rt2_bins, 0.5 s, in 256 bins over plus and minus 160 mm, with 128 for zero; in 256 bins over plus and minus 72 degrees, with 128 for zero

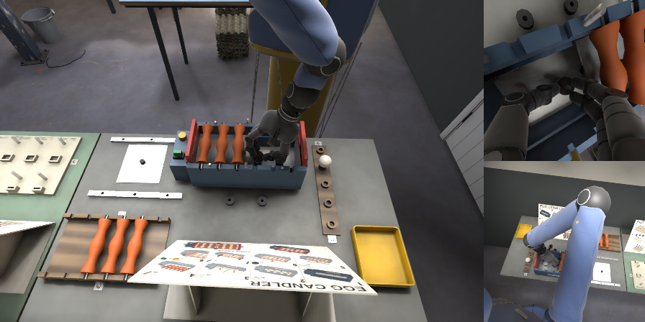R 540 -5 893, 10 -31 -94, -15 -94 30, 18, tips 0 -19 175, 15 21 177, -15 21 178. Base. Camera 1013 113 1570, -52 -20 -83, -34 94 -2

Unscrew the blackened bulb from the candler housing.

0 127 127 128 134 158 213 249 128 130 128 128 128 128 128 130 129 128 128 128
